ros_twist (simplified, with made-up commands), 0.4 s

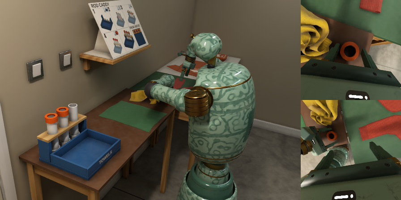R 359 -398 175, 19 1 -98, 1 -100 -1, 110. L 410 -291 20, 6 -50 -87, -99 -10 -1, 67. Base. Camera -163 1321 805, 37 -83 -42, -90 -43 7

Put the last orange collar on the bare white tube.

right_twist: {linear: {x: 0.000, y: 0.000, z: 0.000}, angular: {x: 0.00, y: 0.00, z: 0.00}}
right_gripper: {position: 0.110}
left_twist: {linear: {x: 0.001, y: -0.001, z: -0.003}, angular: {x: 0.00, y: 0.00, z: 0.00}}
left_gripper: {position: 0.027}
cmd_vel: {linear: {x: 0.000, y: 0.000}, angular: {z: 0.000}}
